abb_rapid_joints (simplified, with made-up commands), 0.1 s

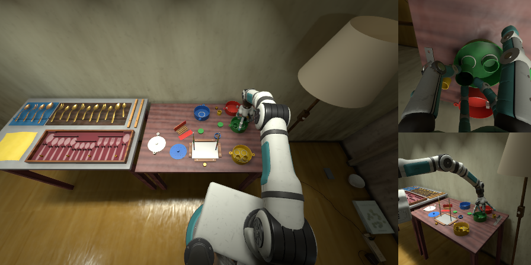R joints -12 76 51 -11 50 -44, 769 109 90, 9 -13 -99, 47 88 -7, 35, tips 0 -25 147, 99 -32 140, 15 21 147, -15 21 146, -105 -34 136. Torso joints 775. Base. Camera 10 210 968, 51 17 -84, 32 -95 0
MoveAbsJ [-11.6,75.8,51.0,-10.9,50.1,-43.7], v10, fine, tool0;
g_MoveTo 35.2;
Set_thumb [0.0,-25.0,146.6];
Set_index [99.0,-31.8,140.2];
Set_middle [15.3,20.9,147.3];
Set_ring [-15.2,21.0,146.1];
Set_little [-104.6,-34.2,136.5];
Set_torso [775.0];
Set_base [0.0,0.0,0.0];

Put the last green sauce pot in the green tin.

MoveAbsJ [-11.7,76.6,49.9,-10.9,51.0,-43.7], v50, fine, tool0;
g_MoveTo 20.6;
Set_thumb [0.0,-19.9,144.6];
Set_index [99.6,-31.9,139.8];
Set_middle [12.3,15.7,145.1];
Set_ring [-13.3,18.5,145.2];
Set_little [-104.3,-33.6,137.0];
